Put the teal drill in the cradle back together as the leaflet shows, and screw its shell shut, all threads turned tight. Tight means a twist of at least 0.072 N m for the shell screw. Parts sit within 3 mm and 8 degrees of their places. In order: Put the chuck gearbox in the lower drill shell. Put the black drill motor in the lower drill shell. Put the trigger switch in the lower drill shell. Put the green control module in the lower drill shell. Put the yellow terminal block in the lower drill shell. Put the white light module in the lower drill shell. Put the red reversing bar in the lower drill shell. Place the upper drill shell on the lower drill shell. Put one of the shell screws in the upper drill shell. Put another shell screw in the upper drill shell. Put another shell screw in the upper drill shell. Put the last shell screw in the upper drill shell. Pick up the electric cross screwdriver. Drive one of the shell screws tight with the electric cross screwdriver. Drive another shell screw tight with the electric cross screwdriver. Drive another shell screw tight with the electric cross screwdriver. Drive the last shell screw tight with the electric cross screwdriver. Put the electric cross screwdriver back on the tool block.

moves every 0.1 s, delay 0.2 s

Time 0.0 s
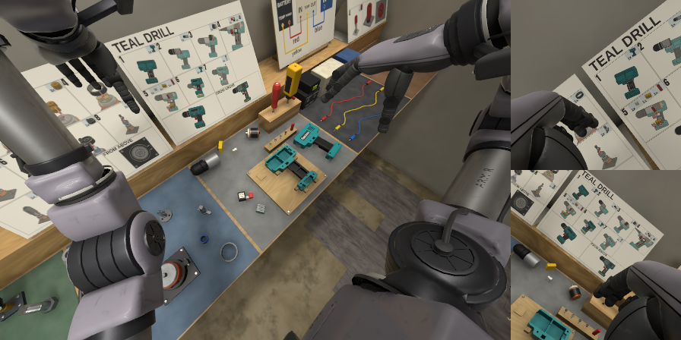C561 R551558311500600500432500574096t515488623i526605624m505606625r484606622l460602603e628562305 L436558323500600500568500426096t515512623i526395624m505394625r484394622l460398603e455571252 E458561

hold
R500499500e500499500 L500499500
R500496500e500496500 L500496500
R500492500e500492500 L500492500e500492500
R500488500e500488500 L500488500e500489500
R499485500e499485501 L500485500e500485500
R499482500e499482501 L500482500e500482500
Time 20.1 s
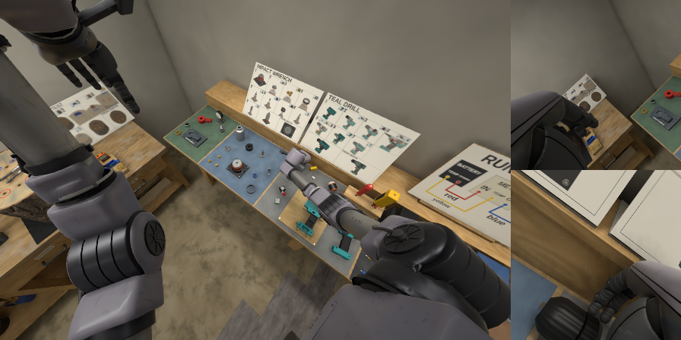C560 R559721386500600500568500573051t515514624i523579626m505580625r489540566l473538559e565647293 L429560329500600500567500426096t515512623i526395624m505394625r484394622l460398603e448573257 E458561

R500500500t500499500i499494500m500495500
Ri499494500m500495500
Ri500499500m500495500
Rt501514498i500494498m500496498r500500499l500500499
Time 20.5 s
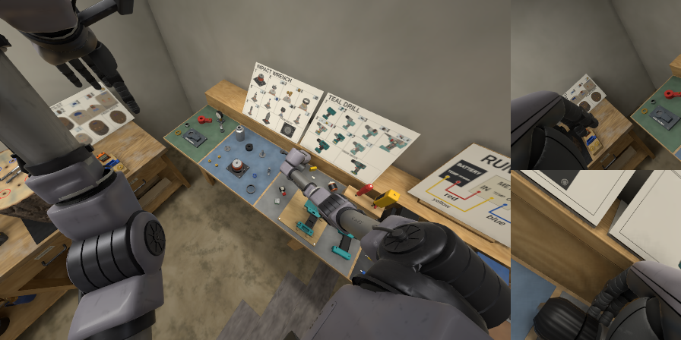C560 R560721386500600500568500573041t515516624i523572626m505573625r489540566l473538559e565647293 L429560329500600500567500426096t515512623i526395624m505394625r484394622l460398603e448573257 E458561

Rt502527494i499488496m500491496r500500497l500500497
Rt503537489i499483495m500486494
Rt503534490m500485495r500500497
Rt504534490i498481495m500484494r500500497l500500498
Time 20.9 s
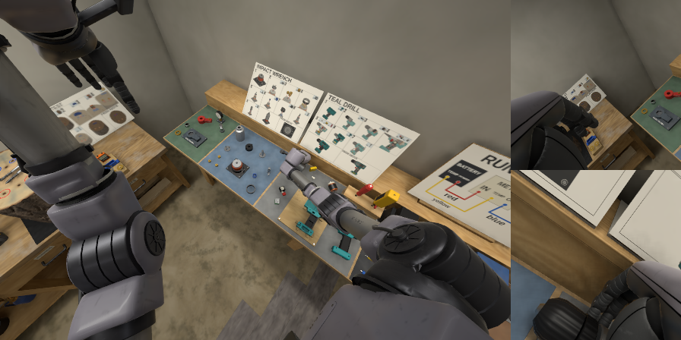C560 R559721386500600500568500573038t515518624i523571625m505571625r489540565l473538558e565647293 L429560329500600500567500426096t515512623i526395624m505394625r484394622l460398603e448573257 E458561

Rl500500498
Rr500500497l500500498
Rr500501497l500500498
hold
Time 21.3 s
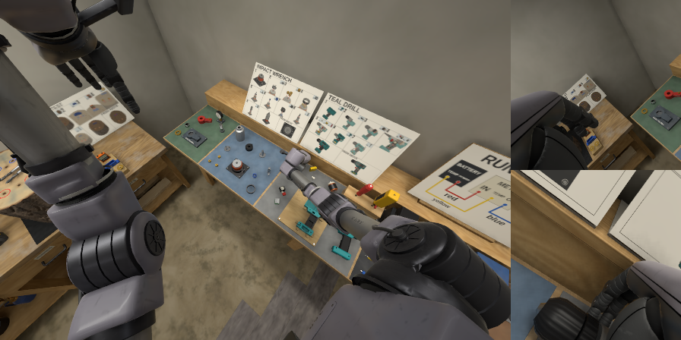C560 R559721386500600500568500573037t514519624i523571625m505571625r489540561l473538555e565647293 L429560329500600500567500426096t515512623i526395624m505394625r484394622l460398603e448573257 E458561

Rr500501497l500501498
R499500500
hold
Rr500501499l500501499
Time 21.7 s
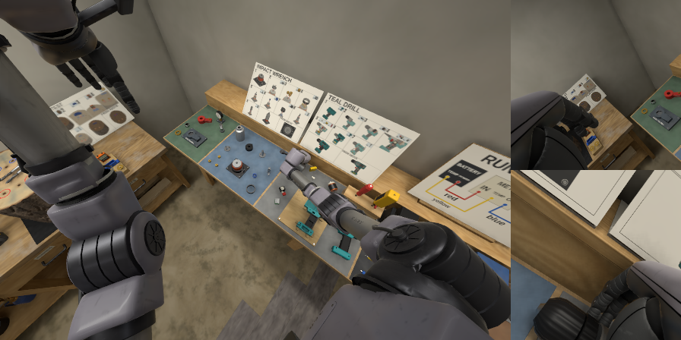C560 R559721386500600500568500573037t514519624i523570625m505571625r488541558l473538553e565647293 L429560329500600500567500426096t515512623i526395624m505394625r484394622l460398603e448573257 E458561

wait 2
R499487500r500501500l500501499
R499472498
R502460492
R503456481500499500500
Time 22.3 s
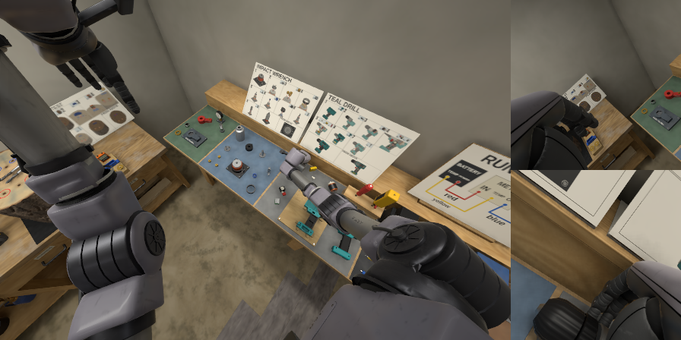C560 R559720386500600500568500573037t514519624i523570625m505571625r488542556l472539551e566647292 L429560329500600500567500426096t515512623i526395624m505394625r484394622l460398603e448573257 E458561

R504468464500498500500
R505481450499498500500
R506493443499498500500
R506497443499497500500
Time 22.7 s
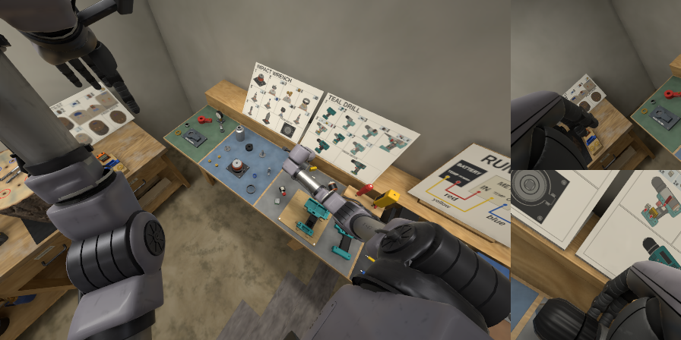C560 R560704377500600501567499574037t515519624i523570625m505571625r488543556l472540551e580648284 L429560329500600500567500426096t515512623i526395624m505394625r484394622l460398603e448573257 E458561

R506499442499497500500
R506498443500498500500
R505500445500498500500
R505501449499498500500
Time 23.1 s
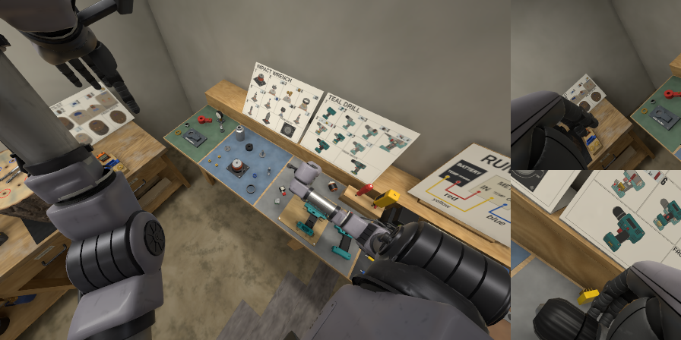C560 R563702352501600501564499576037t515519624i523570625m505571625r488543556l472540551e594649266 L429560329500600500567500426096t515512623i526395624m505394625r484394622l460398603e448573257 E458561

R505506458499498500500t505534489m500485495
R504510470
R502513484
R500513495
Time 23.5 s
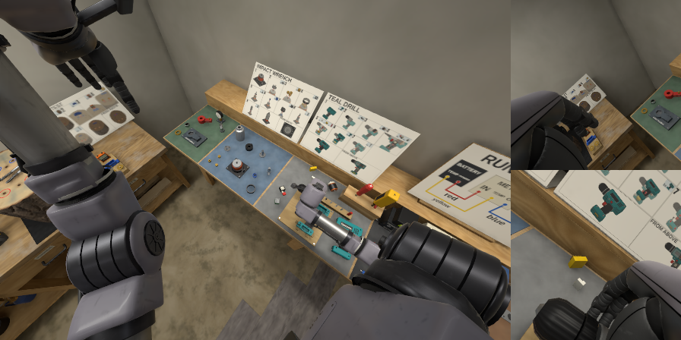C560 R565704331501600501562499578037t515519624i523570625m505571625r488543556l472540551e600647247 L429560329500600500567500426096t515512623i526395624m505394625r484394622l460398603e448573257 E458561

R500508500
hold
hold
R500498501
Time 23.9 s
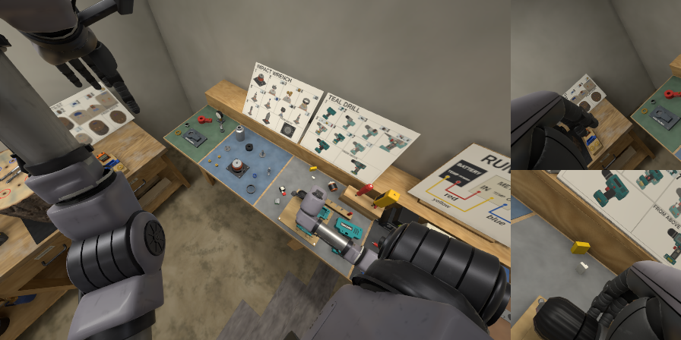C560 R565709326501600500562499578037t516519624i523571625m505571625r488543556l472540551e598648241 L429560329500600500567500426096t515512623i526395624m505394625r484394622l460398603e448573257 E458561

hold
hold
R500499501499499501500
R500500501498498502500
R501501500498498502500
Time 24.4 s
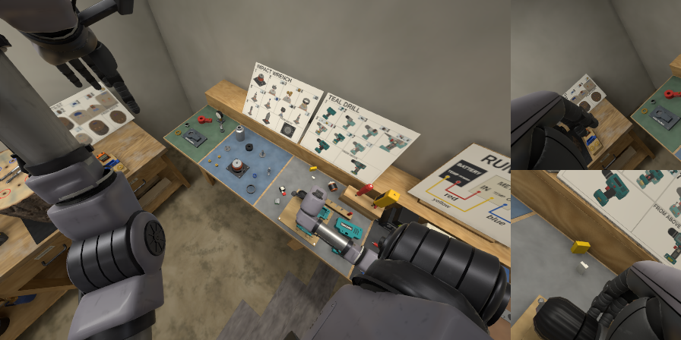C560 R565709326500600500562500579037t516519624i523571625m505571625r488543556l472540551e599648242 L429560329500600500567500426096t515512623i526395624m505394625r484394622l460398603e448573257 E458561

R501503500
R500504500
R500504501
R500504500
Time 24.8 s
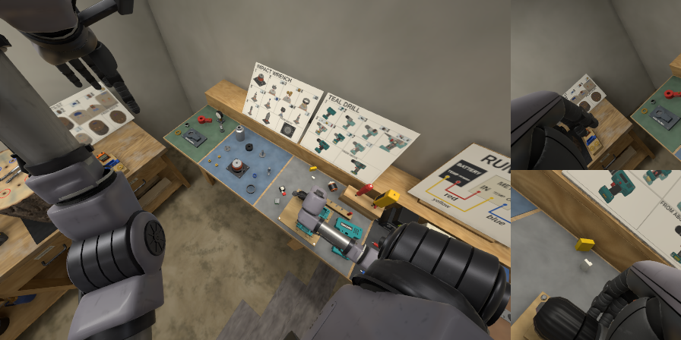C560 R565711326498600498560503580037t516519624i523571626m505571625r488543556l472540551e600647243 L429560329500600500567500426096t515512623i526395624m505394625r484394622l460398603e448573257 E458561

R500504500
R500504500
R500504501
R500504501
